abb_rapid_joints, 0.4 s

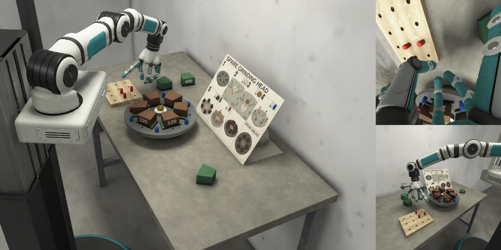R joints -72 83 33 11 76 108, 231 663 103, -24 -15 -96, 76 -65 -8, 24, tips 0 -20 146, 112 -37 130, 11 16 147, -12 17 146, -110 -35 132. Torso joints 822. Base. Camera 490 -1056 1082, -3 81 -58, 100 5 2
MoveAbsJ [-71.8,83.1,33.5,10.5,76.4,107.9], vmax, fine, tool0;
g_MoveTo 24.0;
Set_thumb [0.0,-20.0,146.4];
Set_index [112.1,-36.6,129.6];
Set_middle [11.4,15.8,146.5];
Set_ring [-12.1,16.6,146.3];
Set_little [-110.0,-35.4,131.9];
Set_torso [822.1];
Set_base [0.0,0.0,0.0];

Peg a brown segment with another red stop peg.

MoveAbsJ [-76.5,87.5,31.3,14.3,71.9,119.2], vmax, fine, tool0;
g_MoveTo 24.4;
Set_thumb [0.0,-20.1,146.4];
Set_index [113.0,-36.4,128.8];
Set_middle [12.0,16.2,146.6];
Set_ring [-12.8,17.1,146.3];
Set_little [-112.4,-36.7,129.4];
